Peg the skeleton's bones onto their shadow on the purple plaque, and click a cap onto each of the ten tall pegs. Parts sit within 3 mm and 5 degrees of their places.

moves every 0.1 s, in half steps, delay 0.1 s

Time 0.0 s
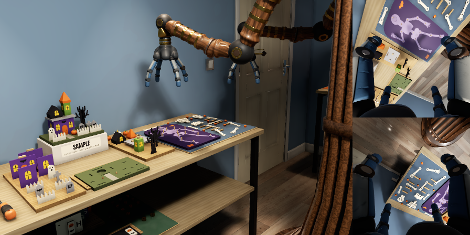C515 R597571712500600500413500450195t500390679i609500679m500609679r391500679e700507695 L487559646500600500587500550195t500610679i610500679m500390679r390500679e569523592

R503498499 L503498499
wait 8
R504498499 L503496499
R509498499500502500500t500506500i494500500m500494500r506500500 L501492496e511496523
R513496498t500512500i489500500m500489500r511500500 L503492491e526496541
R515494499500504500500t500511500i489500500m500489500r511500500 L511498487e533498544
R516494502t500508500i489500500m500489500r511500500 L512500485e528498535
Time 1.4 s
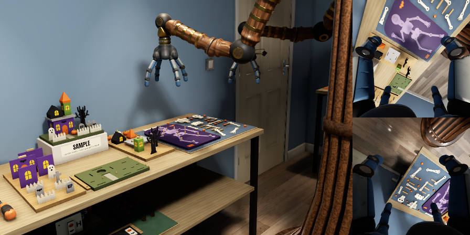C515 R599570712500600500413500451181t500400679i601500679m500601679r399500679e702508694 L487558644500600501587499550195t500610679i610500679m500390679r390500679e574523598

R516494502500504500500t500505500i489500500m500489500r511500500 L508498484e520498526
R521494501500506500500t500505500i489500500m500489500r511500500 L508496477e520496528
R530490500500510500500t500506500i489500500m500489500r511500500 L509496467e529496533
R537486503500512500500t500507500i489500500m500489500r511500500 L512494460e532494535
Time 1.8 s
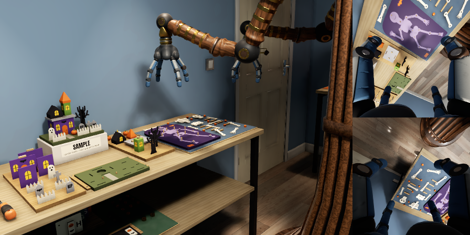C515 R602569712500600500411500455160t500408679i587500679m500587679r413500679e706510693 L488559640500600501587499550195t500610679i610500679m500390679r390500679e580523603

R540486501500512500500t500508500i489500500m500489500r511500500 L515494459e529494532
R544486501500514500500t500508500i489500500m500489500r511500500 L516494455e528494529
R558482504500518500500t500509500i489500500m500489500r511500500 L518492436e531494532
R572476506500524500500t500509500i489500500m500489500r511500500 L520490418e533492533
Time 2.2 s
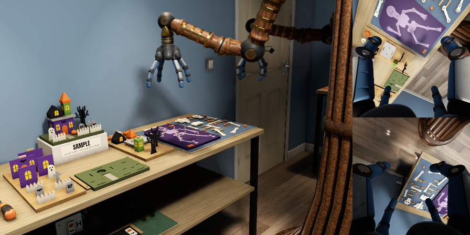C515 R613565713500600500406500466134t500419679i572500679m500572679r428500679e714513689 L491558628500600501587500550195t500610679i610500679m500390679r390500679e588523608

R585472505500528500500t500509500i488500500m500488500r512500500 L526490407e531492532
R597468507501532498500t500509500i488500500m500488500r512500500 L529490394e527490531
R607466508499534497500t500510500i488500500m500488500r512500500 L531488382e520490528
R607464508499534497500t500511500i494500500m500494500r506500500 L530486379e509486529
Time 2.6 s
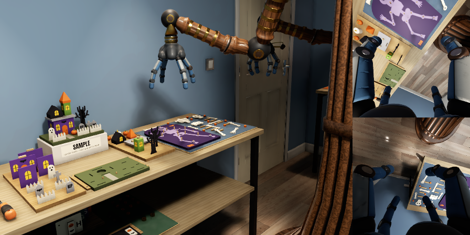C515 R630560715499600501401499486111t500429679i560500679m500560679r440500679e728519679 L496556609500600501587500550195t500610679i610500679m500390679r390500679e594521613

R606466506499534497500t500512500i494500500m500494500r506500500e563506471 L529488381e497478537
R607464508499536497500t500513500e582484497 L527488380e484468552
R611464510499536497500t500504499i492500498m500492498r508500498e596470511 L528488378e467458558
R613464510499536497500t500502500i498500500m500498500r502500500e597464509 L531488377e448450556
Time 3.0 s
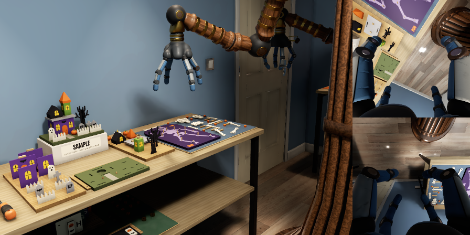C515 R653552716499600501401499513088t500445679i553500679m500553679r447500679e745518674 L502554582500600501587499550195t500610679i610500679m500390679r390500679e591515623

R607466508497536497500t500503499i498500499m500498499r502500499e594460505 L529488381e434446549
R595468506496532499500t500512498i488500497m500488497r512500497e595448514 L526488390e425446539
R583472504498526499500t500503500i502500500m500502500r498500500e592438522 L521490404e422446530
R566478504499522497500m500504501e576442520 L515492421e429450522
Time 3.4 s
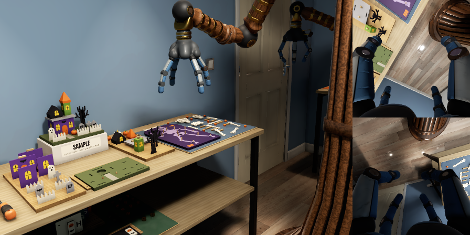C515 R675545718499600501407499537073t500452678i545500677m500545677r455500677e767507675 L509552558500600501587499550195t500610679i610500679m500390679r390500679e575504631

R552482503498516499500e554452515 L509492438e438454514
R535486502498512499500i503500501r497500501e539464510 L505494455e455468507
R525490500498508499500e526474509 L502494469e471478505
R517494500498504499500e519476511 L502496477e479482505
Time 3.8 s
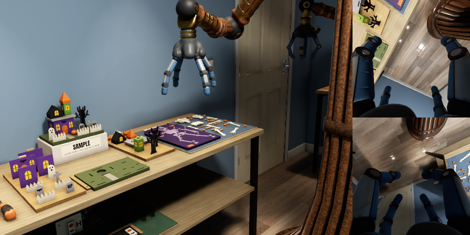C515 R686541719499600501413499549083t500449679i552500679m500551679r448500679e777499676 L511551546500600501587499550195t500610679i610500679m500390679r390500679e564497633

R511496498498502499500e515480512 L501498485e485482507
R505498498500502500500e506490508
hold
hold
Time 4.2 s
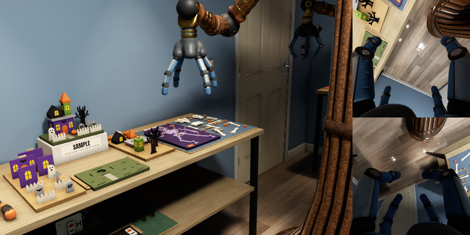C515 R687541719500600500413500550083t500449679i552500679m500551679r448500679e779497677 L511551545500600500587500550195t500610679i610500679m500390679r390500679e562495633

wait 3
R501498496 L501498496
R502498494 L502498494
hold
hold
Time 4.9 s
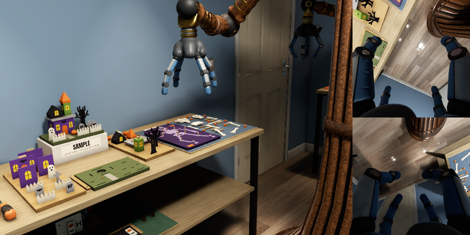C515 R687541719500600500413500550083t500449679i552500679m500551679r448500679e779497677 L511550544500600500587500550195t500610679i610500679m500390679r390500679e562495633

R499498497
hold
R501498498 B501503503
B503511509
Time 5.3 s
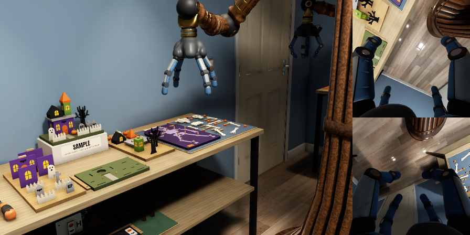C515 R687541719499600500413500550083t500449679i552500679m500551679r448500679e779497677 L511550544500600500586500550195t500610679i610500679m500390679r390500679e561495633

B505521516
B508530523
B510539531
B512547537
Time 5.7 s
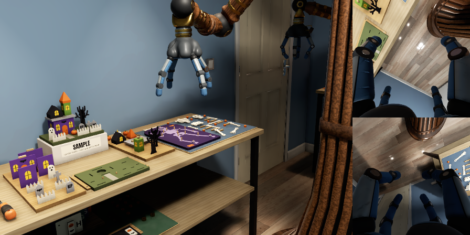C515 R665541716499600500410499544083t500449679i552500679m500551679r448500679e759497681 L502550530500600500583500556195t500610679i610500679m500390679r390500679e545495621

B513554542
B514558546
B514561549
B514562550
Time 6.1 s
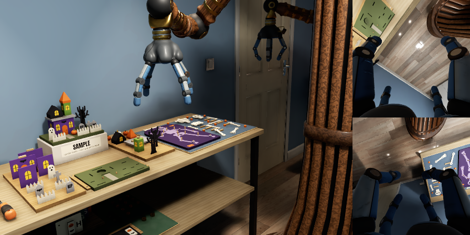C515 R620541706500600500405500531083t500449679i552500679m500551679r448500679e719497683 L485551498500600500574500567195t500610679i610500679m500390679r390500679e515495595

B514563550
B514562549
B514559547
B513554543
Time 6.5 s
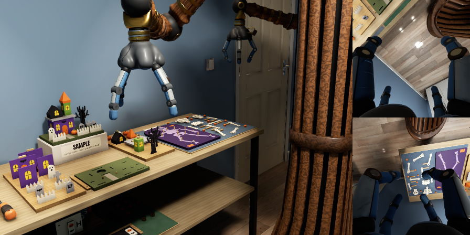C515 R570541684500600500401500515083t500449679i552500679m500551679r448500679e677497680 L471551458500600500562500578195t500610679i610500679m500390679r390500679e488495563

B512548539
B510541533
B509532526
B506523519
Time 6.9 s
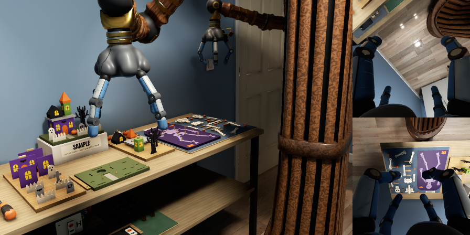C515 R546541670500600500400500506083t500449679i552500679m500551679r448500679e648497674 L466551436500600501555499583195t500610679i610500679m500390679r390500679e472495538

B504514511
hold
hold
hold
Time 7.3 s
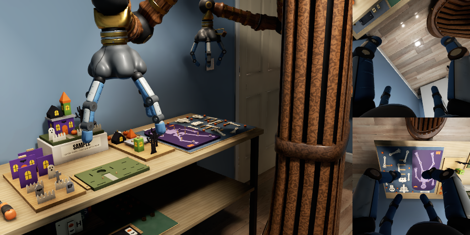C515 R541541667500600500400500504083t500449679i552500679m500551679r448500679e642497673 L466551431500600500554500584195t500610679i610500679m500390679r390500679e469495534

hold
hold
hold
hold
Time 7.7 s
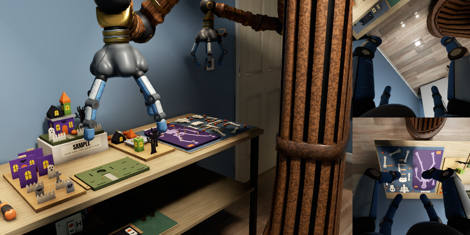C515 R541541668500600500400500504083t500449679i552500679m500551679r448500679e642497673 L466550432500600500554500584195t500610679i610500679m500390679r390500679e469495534

R501504496e496506501 L501506496e501506503
R504516499e496516501 L503516499e501516503
R504526501e497526503 L504524501e499526504
R502532501e495536502 L502532501e499534504
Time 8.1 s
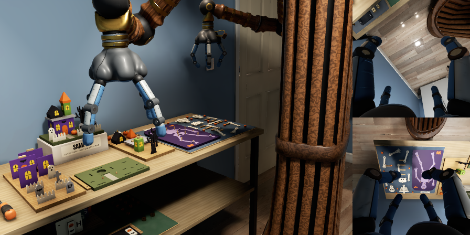C515 R541545668500600500400500504083t500449679i552500679m500551679r448500679e642500673 L466555432500600500554500584195t500610679i610500679m500390679r390500679e469498533

R501540498e496542501 L501542498e501540503
R501550496e498544499 L501550496e503544503
R501550496e498544499 L501552496e503544503
R503542499e497542501 L501546498e503542503
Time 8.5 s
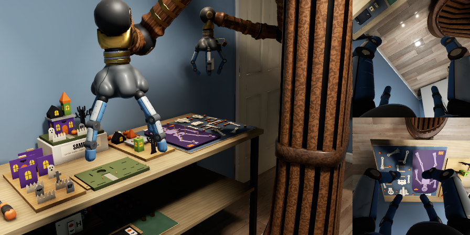C515 R541555668500600500400500504083t500449679i552500679m500551679r448500679e642510672 L466565432500600500554500584195t500610679i610500679m500390679r390500679e470508534

R503538499e497540501 L503540499e501540504
R503540499e497540501 L503538499e501540503
R503540499e496540501 L503540499e501540503
R503538499e496540501 L501540498e499538502
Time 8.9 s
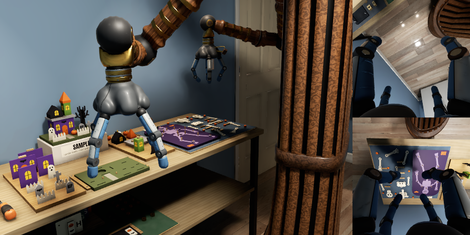C515 R541564668500600500400500504083t500449679i552500679m500551679r448500679e642518672 L466574432500600500554500584195t500610679i610500679m500390679r390500679e470517534

R503536499e495540502 L501538498e499538502
R501538498e495540502 L501538498e499540502
R501540498e495542502 L503542499e501540503
R503540499e495542502 L503540499e501540503
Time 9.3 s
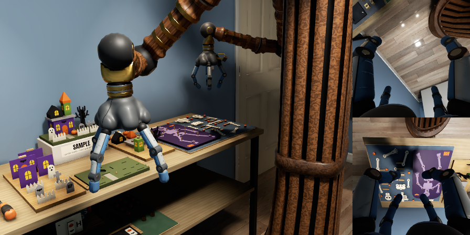C515 R541574668500600500400500504083t500449679i552500679m500551679r448500679e642528672 L466584432500600500554500584195t500610679i610500679m500390679r390500679e470526534

R503540499e497542501 L501540498e499540502
R501540498e497542501 L501540498e499540502
R501540496e495540502 L501540498e501540503
R503538499e495540502 L503540499e501540503
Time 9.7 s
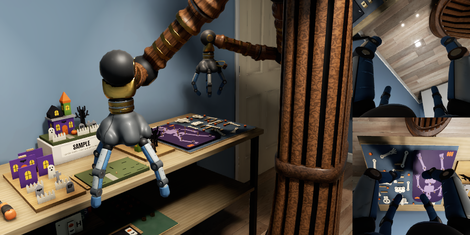C515 R541583668500600500400500504083t500449679i552500679m500551679r448500679e642537672 L466593432500600500554500584195t500610679i610500679m500390679r390500679e470535534

R503538499e497542501 L503542499e501540503
R501540498e496542501 L501540498e501540503
R501538498e495540502 L501538498e499538502
R503538499e497540503 L503540499e499540502
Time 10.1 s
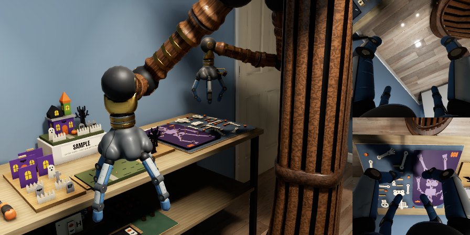C515 R541591668500600500400500504083t500449679i552500679m500551679r448500679e642546672 L466601432500600500554500584195t500610679i610500679m500390679r390500679e470544534

R503538499e497542503 L503540499e499542502
R501534498e494542504 L501534498e499540502
R501526498e494534504 L501526498e497534501
R501516498e495522502 L501516498e497520501
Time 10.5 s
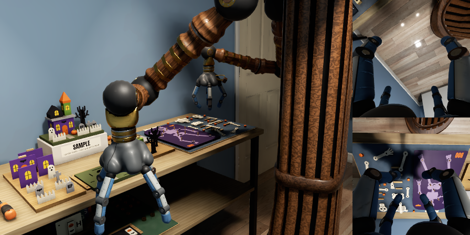C515 R541599668500600500400500504083t500449679i552500679m500551679r448500679e642554673 L466608432500600500554500584195t500610679i610500679m500390679r390500679e469552534

hold
L503502499
hold
hold
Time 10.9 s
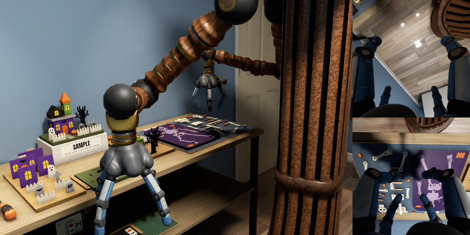C515 R541599668500600500400500504083t500449679i552500679m500551679r448500679e642555673 L466609432500600500554500584195t500610679i610500679m500390679r390500679e469553534

hold
R513506500500508500500t500506500i494500500m500495500r506500500e512488508
R524514504500520500500t500511500i488500500m500489500r512500500e530474513
R542522508500534500500t500512500i488500500m500488500r512500500e548466508
R555532511500548500500t500512500i487500500m500488500r513500500e563462501
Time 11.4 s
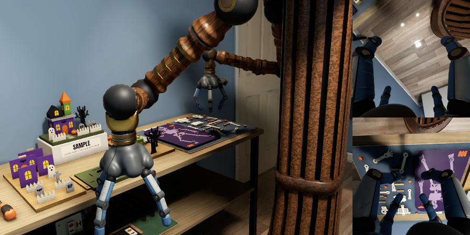C515 R544601668500600500401500515068t500457679i544500679m500545679r456500679e648551674 L466609432500600500554500584195t500610679i610500679m500390679r390500679e469553534

R567540515500558500500t500512500i487500500m500488500r513500500e575456497
R574546518500564500500t500512500i487500500m500488500r513500500e577446498
R577548517500566500500t500505500i495500499r505500499e575440497
R577546517498566499500t500507497i489500495m500490496r511500495e570440495
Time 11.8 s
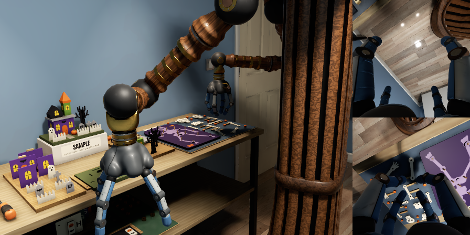C515 R559611672500600501417500556039t500471679i530500679m500531679r470500679e665539673 L466609432500600500554500584195t500610679i610500679m500390679r390500679e469553534

R571542515497562501500t500502500i497500500m500498500r503500500e560446493
R563536514499554502500t500503499i496500499m500496498r504500499e549454492
R552528510500544500500t500511495i486500493m500484492r514500493e536462496
R540522508500534500500t500501501i500500501m500500501r500500501e523466500
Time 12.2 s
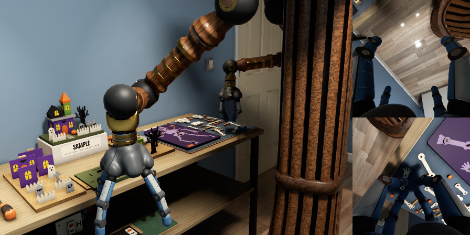C515 R574620676500600500450500587029t500475678i524500677m500524677r476500677e677529671 L466609432500600500554500584195t500610679i610500679m500390679r390500679e469553534

R528516506500524500500t500502500i496500499m500498500r504500499e515476501
R520512503498518499500t500508496i488500494m500489495r512500494e508486501
R515506501500512500500t500497502i504500503m500504503r496500503e502484507
R509504499500506500500t500494503m500507504e498480512
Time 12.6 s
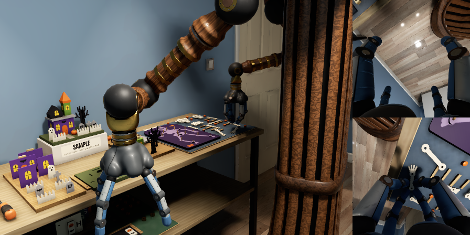C515 R579624677500600500466500594010t500484674i513500673m500514673r487500673e680524671 L466609432500600500554500584195t500610679i610500679m500390679r390500679e469553534

Re497488509
hold
Ri502500500r498500500
hold
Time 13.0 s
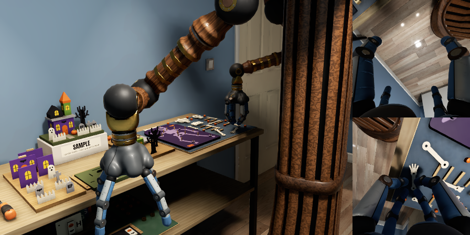C515 R580624677500600500468500595029t500476679i524500679m500524679r476500679e679523672 L466609432500600500554500584195t500610679i610500679m500390679r390500679e469553534

hold
hold
R495508507e484486520
R493516513e475472536
R497522509e473476533
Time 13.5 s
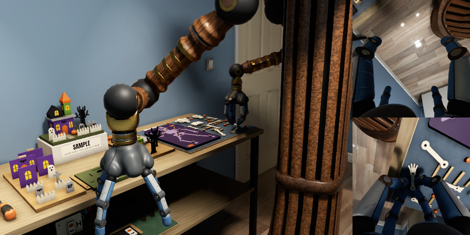C515 R579626678500600500468500595029t500476679i524500679m500524679r476500679e677520676 L466609432500600500554500584195t500610679i610500679m500390679r390500679e469553534

R499522502e482484521
R501514498502500501500e486486516
R503508499e488486515
Re490490511
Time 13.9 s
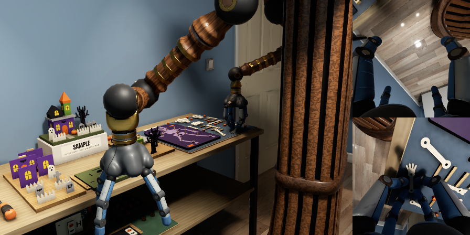C515 R579630679500600500468500595029t500476679i524500679m500524679r476500679e674516680 L466609432500600500554500584195t500610679i610500679m500390679r390500679e469553534

hold
hold
hold
hold
R501502496
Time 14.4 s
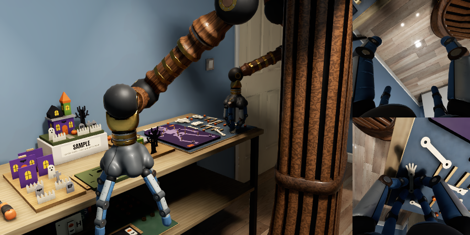C515 R579630679500600500468500595029t500476679i524500679m500524679r476500679e673515681 L466609432500600500554500584195t500610679i610500679m500390679r390500679e469553534

R501506496
R501508498
R501508498
R501508498
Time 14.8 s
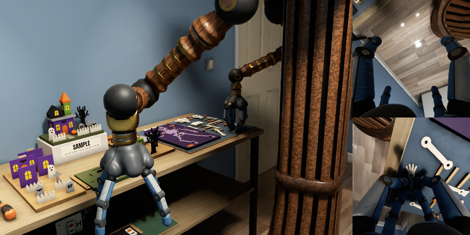C515 R579632679500600500468500595029t500476679i524500679m500524679r476500679e673517680 L466609432500600500554500584195t500610679i610500679m500390679r390500679e469553534

R501506498
R501506498
R501508498
R501508498
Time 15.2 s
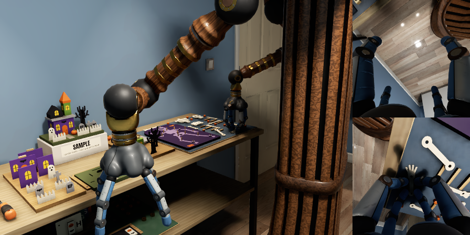C515 R579634679500600500468500595029t500476679i524500679m500524679r476500679e673518680 L466609432500600500554500584195t500610679i610500679m500390679r390500679e469553534

R501506498
R501498498
hold
hold
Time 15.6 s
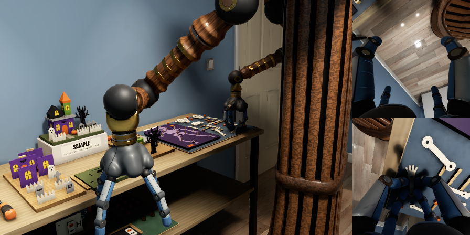C515 R579634679500600500468500595029t500476679i524500679m500524679r476500679e673518680 L466609432500600500554500584195t500610679i610500679m500390679r390500679e469553534

hold
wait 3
R502498501t500502500i498500500m500498500r502500500
Rt500508500i492500500m500492500r508500500
Rt500512500i488500500m500488500r512500500
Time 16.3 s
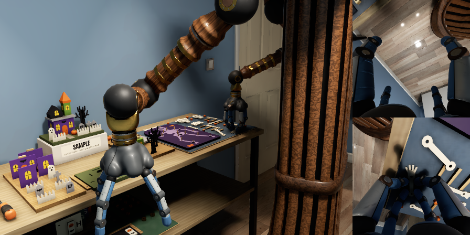C515 R579634679500600500468500595024t500478679i522500679m500522679r478500679e673518680 L466609432500600500554500584195t500610679i610500679m500390679r390500679e469553534

Rt500502499i497500498m500497498r504500498
Rt500505498i492500496m500492496r508500496
Rt500506497i490500495m500490495r509500495
Rt500508497m499489496r510500496
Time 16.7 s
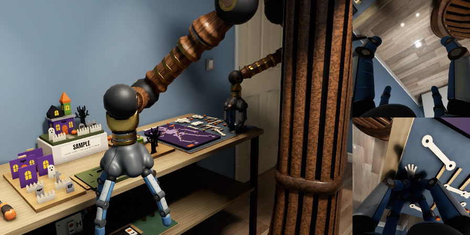C515 R579634679500600500468500595010t500486678i515501677m501515678r485499678e673518680 L466609432500600500554500584195t500610679i610500679m500390679r390500679e469553534

Rt500507497i490499496m499489495r511501495
Ri489499494m498489494r511502494
Rt500507496
hold
R501498498
R501486498
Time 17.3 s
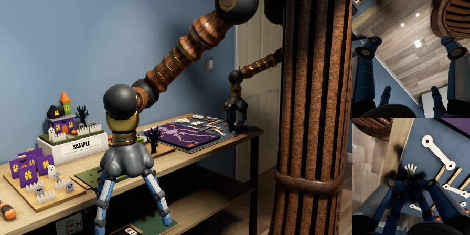C515 R579634679500600500468500595008t500487678i514502678m502514678r486498677e673518680 L466609432500600500554500584195t500610679i610500679m500390679r390500679e469553534

R499470497500498500500
R491456497500492500500
R473452497500484500500
R443456499500470500500
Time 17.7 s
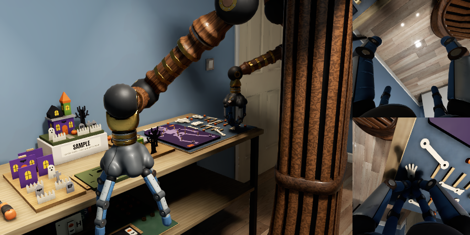C515 R576626679500600500462500592008t500487678i514502678m502514678r486498677e672513683 L466609432500600500554500584195t500610679i610500679m500390679r390500679e469553534

R418466499500456500500e410474562
R403480500500446500500
R398492500500442500500
R396496499499442502500
